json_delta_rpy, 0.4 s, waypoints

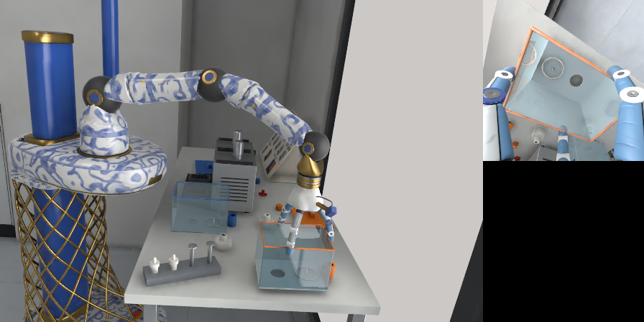R 686 69 852, 0 -1 -100, -87 -50 0, 142, tips 0 -82 145, 71 39 146, -70 39 146. Base. Camera 915 -807 1349, -41 85 -32, 89 46 9

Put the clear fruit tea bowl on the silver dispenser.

{"arm": {"position": {"x": -43.9, "y": 32.7, "z": 68.3}, "rotation": {"roll": 0.1, "pitch": -0.2, "yaw": 20.2}, "grip": 0.93, "thumb": {"thumb_x": 0.0, "thumb_y": 14.0, "thumb_z": 3.9}, "index": {"index_x": -22.0, "index_y": -9.9, "index_z": 6.0}, "middle": {"middle_x": 21.9, "middle_y": -11.0, "middle_z": 6.0}}}
